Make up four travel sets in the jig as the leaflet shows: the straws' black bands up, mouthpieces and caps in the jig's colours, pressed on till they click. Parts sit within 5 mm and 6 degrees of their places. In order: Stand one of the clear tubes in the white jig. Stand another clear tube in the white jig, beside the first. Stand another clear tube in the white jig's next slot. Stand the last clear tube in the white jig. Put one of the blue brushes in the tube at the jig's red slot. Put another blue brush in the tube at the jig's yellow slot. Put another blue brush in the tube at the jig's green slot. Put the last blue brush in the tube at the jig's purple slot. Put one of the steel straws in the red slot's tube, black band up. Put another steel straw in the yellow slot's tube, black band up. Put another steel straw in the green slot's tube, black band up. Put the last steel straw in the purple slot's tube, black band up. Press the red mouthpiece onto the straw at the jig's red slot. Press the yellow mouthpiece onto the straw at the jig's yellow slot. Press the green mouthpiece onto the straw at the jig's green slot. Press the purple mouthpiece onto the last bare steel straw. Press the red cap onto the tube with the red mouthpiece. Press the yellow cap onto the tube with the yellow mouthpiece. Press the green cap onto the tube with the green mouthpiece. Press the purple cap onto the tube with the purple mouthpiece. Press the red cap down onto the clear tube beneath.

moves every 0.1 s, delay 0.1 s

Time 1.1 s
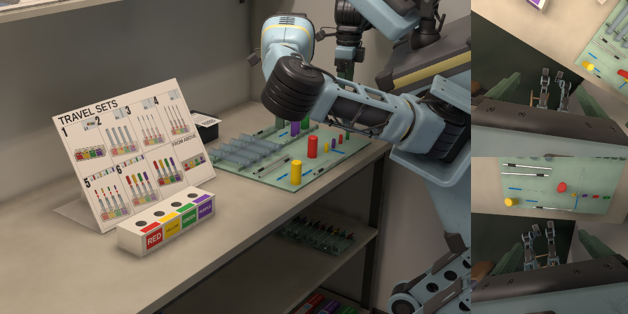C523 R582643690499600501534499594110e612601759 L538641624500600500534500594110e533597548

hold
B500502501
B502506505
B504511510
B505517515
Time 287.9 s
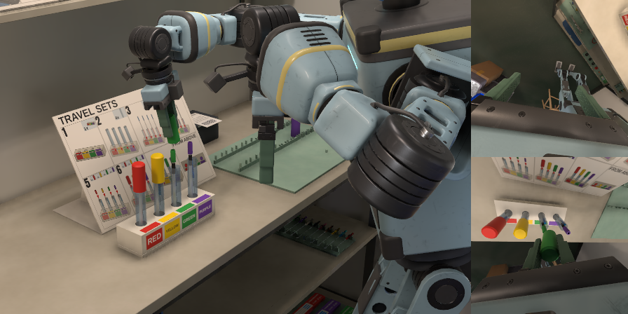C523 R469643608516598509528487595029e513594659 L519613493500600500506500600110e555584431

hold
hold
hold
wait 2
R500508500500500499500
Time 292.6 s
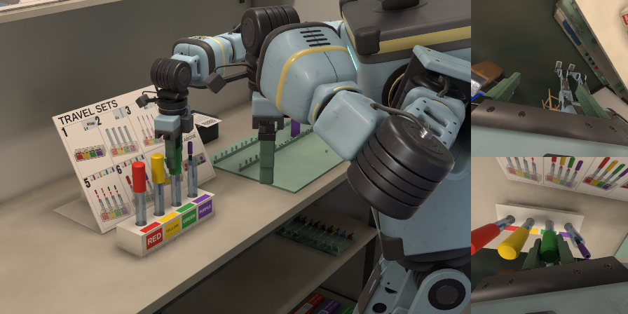C523 R470662608500600499528501596029e517604670 L519613494500600500506500600110e555584431

R500494500500500500500
hold
R500499500
hold
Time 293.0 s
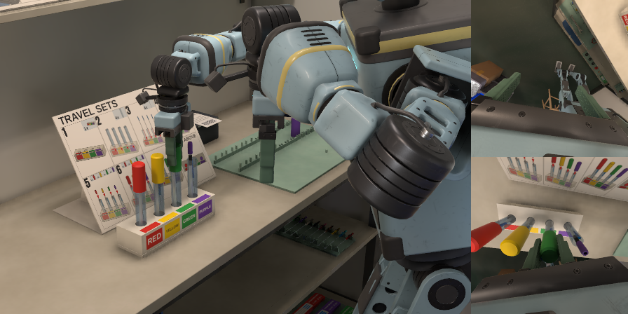C523 R470660608500600499528501596029e517604670 L520613494500600500506500600110e555584431

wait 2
R500503500
R500505500
R500505500
R500504500500500500513
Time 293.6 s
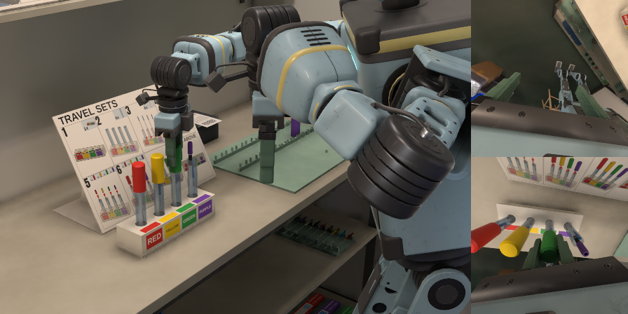C523 R470662608500600499528501596029e518604670 L519613494500600500506500600110e555584431

hold
hold
R500501500
hold
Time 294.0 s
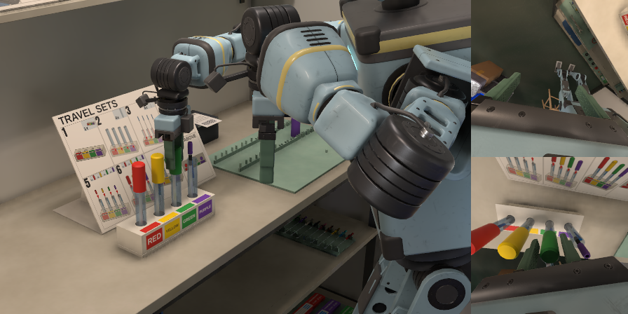C523 R470662608500600499528501596042e518605670 L520613494500600500506500600110e555584431

hold
hold
hold
hold
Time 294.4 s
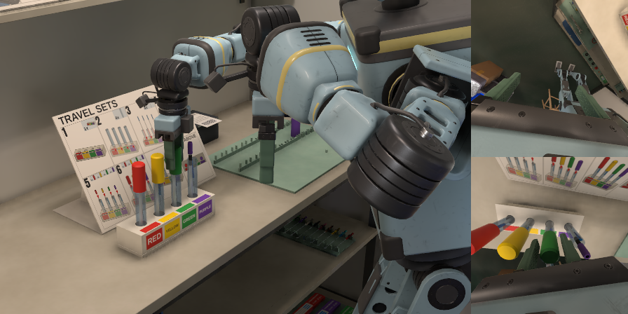C523 R470662608500600499528501596042e518605670 L520613494500600500506500600110e555584431

R500491500
R500481500
R500474500e499484501
R502472502
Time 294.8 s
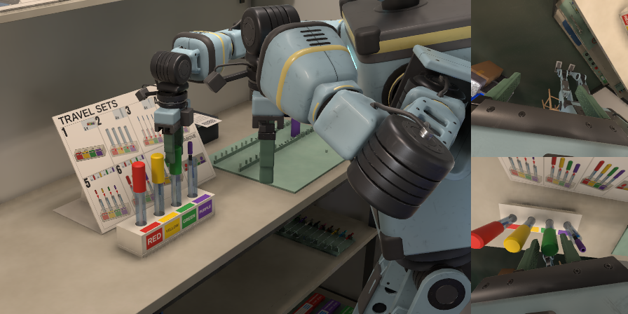C523 R470655608500600499528501596042e517601670 L519613494500600500506500600110e555584431

R508474514
R517478528500501500510
R525486541500502500500
R530494548500503499500
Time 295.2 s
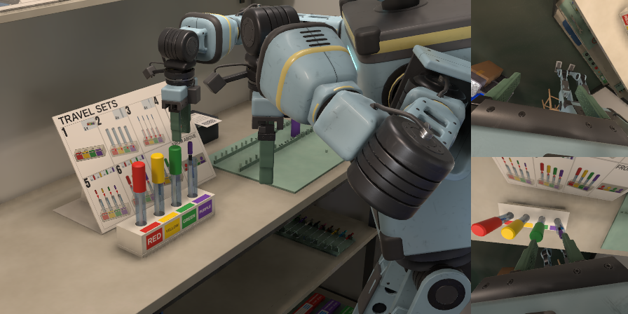C523 R477646619499600499530501595052e524596682 L519613494500600500506500600110e555584431

R532499552500503499500e538498545
R531501551500503500500e542497542
R531504551500504499500e545499538
R532506552500504499500
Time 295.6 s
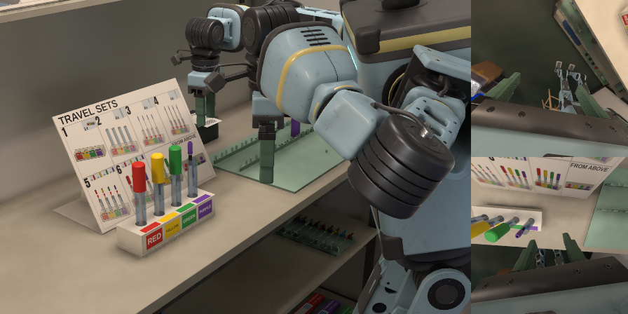C523 R491646642499600499535501594052e543596701 L519613494500600500506500600110e556584430

R531507552500504499500
R530508552500504500500
R530510551501504500500
R530510551501505499500
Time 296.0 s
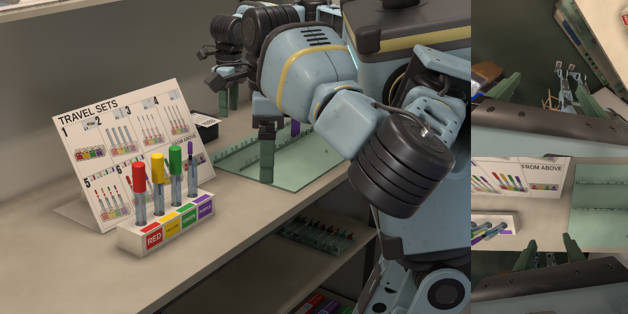C523 R505650665499600499541502591052e567596713 L519613494500600500506500600110e556584430

R530511551500505499500
R530512551500504500500
R529513551500504500500
R529514551500505500500
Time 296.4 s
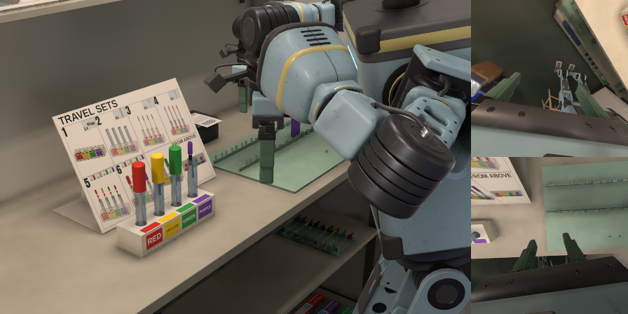C523 R518656688499600498547502588052e590595717 L520613494500600500506500600110e555584431

R529515551501505500500
R529516551501504500500e537497497
R528516551500504500500
R527517550500504500500
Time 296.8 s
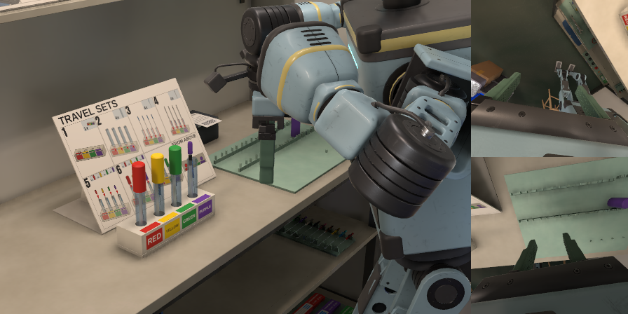C523 R530662711498600498553502585052e607592716 L520613494500600500506500600110e556584430

R529519550501504499500
R527518550501503500500
R527520550500503500500
R527521550500503500500
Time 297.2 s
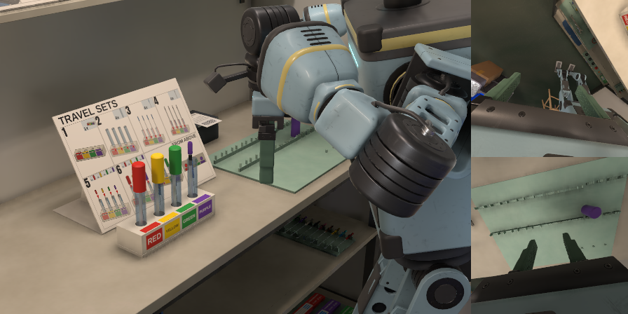C523 R543671733499600498557502582052e613591715 L519613494500600500506500600110e556584431

R526521548501502500500e502504499
R523520543501502500500
R517517532
R511512521
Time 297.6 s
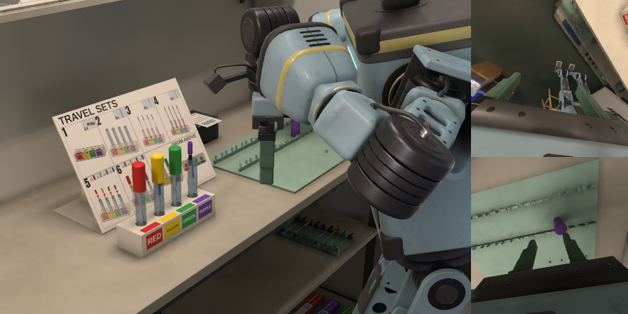C523 R553680752499600499560502580052e612592715 L520613494500600500506500600110e555584431

R506507510
hold
hold
hold
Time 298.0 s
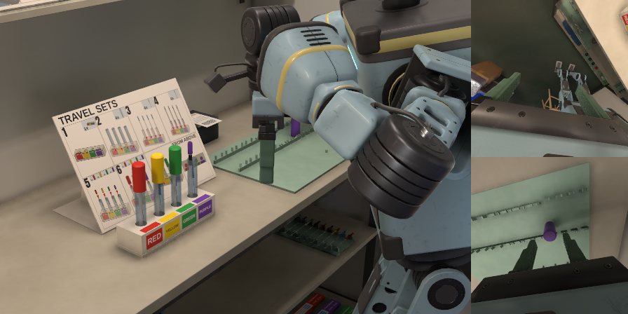C523 R554682755499600499560501580052e611593715 L520613494500600500506500600110e555584431

hold
R500508501500500500494
R500516501
R500519501
R500518501
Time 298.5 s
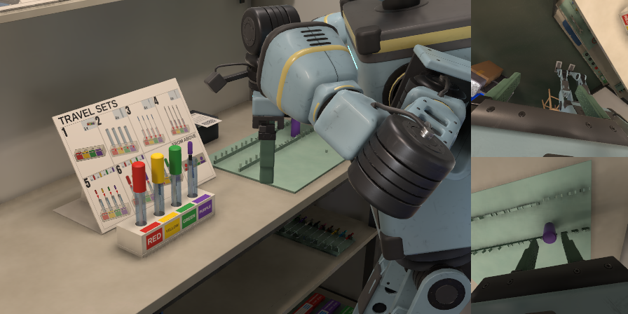C523 R554687755499600499560501580046e608594716 L520613494500600500506500600110e555584431

R500518500
R500517500
R500515500
R500513500
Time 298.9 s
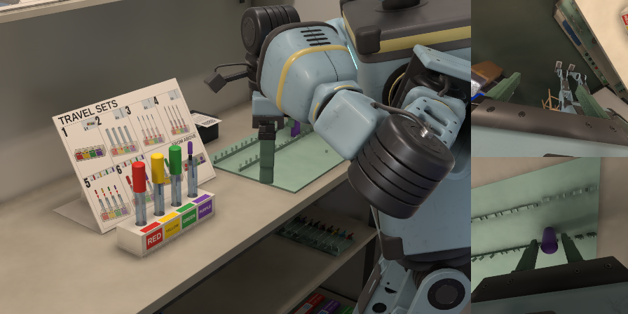C523 R554694755499600499560501580046e604595716 L520613494500600500506500600110e555584431

R500507500
R501502500
R501500500
R500500500500500500460
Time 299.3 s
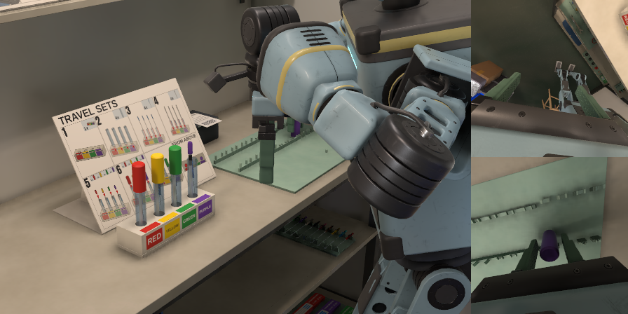C523 R554697755499600499560501580046e603596717 L519613494500600500506500600110e555584431

R500500500500500500460
R500500500500500500460
hold
hold
R500500500500500500462
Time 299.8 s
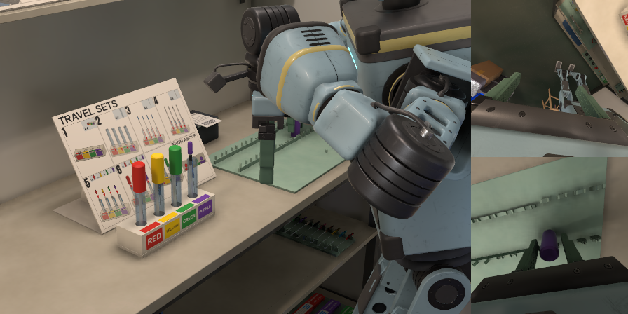C523 R554697755499600499560501580031e602596717 L519613494500600500506500600110e555584431

hold
hold
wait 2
R500491500
R499483498
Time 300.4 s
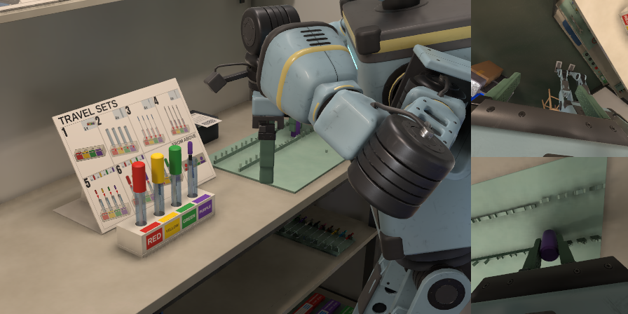C523 R554696755499600499560501580029e603595716 L519613494500600500506500600110e555584431

R493480490
R486482479500499500500
R477485465500497500500e506498499
R470488454500495500500e501502500
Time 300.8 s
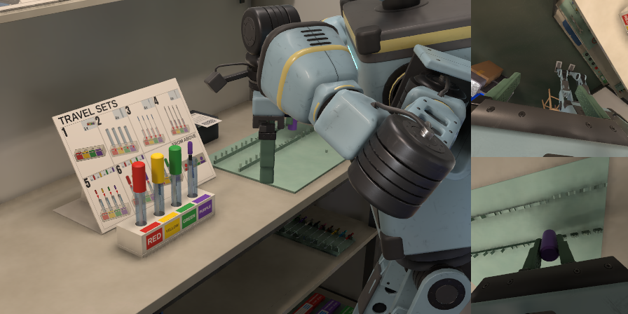C523 R548688746499600500558501582029e608593716 L520613494500600500506500600110e555584431

R467488449500494500500
R467487448499494500500
R469487448499494499500
R469485448500493499500
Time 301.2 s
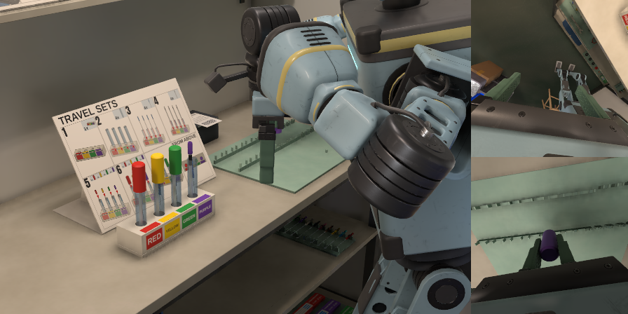C523 R534682723499600499550501587029e604594716 L520613494500600500506500600110e555584431

R469484448501492498500
R469484448501492498500
R470483449500493498500
R471482449500493497500
